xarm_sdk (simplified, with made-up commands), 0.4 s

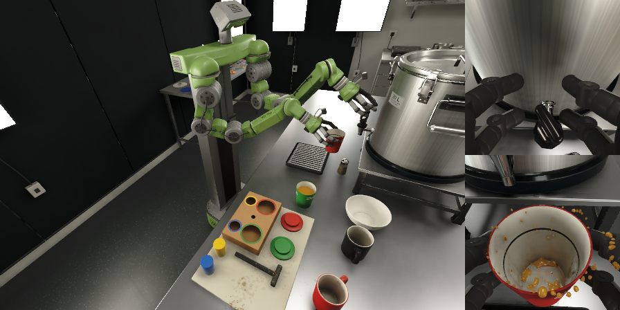R 597 88 179, 84 22 -50, 25 -97 0, 69, tips 18 -45 146, 18 40 146, -18 39 146, -18 -41 147. L 689 165 318, 80 15 -58, 19 -98 0, 33, tips 18 25 146, 18 -25 147, -18 -25 147, -18 25 147. Base. Camera 823 -826 751, -56 56 -60, 75 66 -8
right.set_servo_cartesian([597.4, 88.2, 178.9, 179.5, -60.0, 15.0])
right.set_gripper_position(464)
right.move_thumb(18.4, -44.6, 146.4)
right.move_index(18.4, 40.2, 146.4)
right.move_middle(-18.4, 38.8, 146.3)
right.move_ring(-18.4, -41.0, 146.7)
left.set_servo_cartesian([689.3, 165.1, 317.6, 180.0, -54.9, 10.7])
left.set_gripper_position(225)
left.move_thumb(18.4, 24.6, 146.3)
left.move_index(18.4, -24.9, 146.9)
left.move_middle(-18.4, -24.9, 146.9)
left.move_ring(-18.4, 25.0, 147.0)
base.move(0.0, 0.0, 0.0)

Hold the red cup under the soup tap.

right.set_servo_cartesian([593.5, 120.4, 168.0, 180.2, -60.1, 16.6])
right.set_gripper_position(364)
right.move_thumb(18.4, -36.9, 145.9)
right.move_index(18.4, 26.5, 144.6)
right.move_middle(-18.4, 26.0, 144.5)
right.move_ring(-18.4, -26.1, 144.2)
left.set_servo_cartesian([689.5, 165.7, 317.4, 179.9, -54.9, 10.7])
left.set_gripper_position(227)
left.move_thumb(18.4, 24.8, 146.3)
left.move_index(18.4, -25.3, 146.1)
left.move_middle(-18.4, -25.3, 146.1)
left.move_ring(-18.4, 24.3, 146.1)
base.move(0.0, -0.2, 0.0)
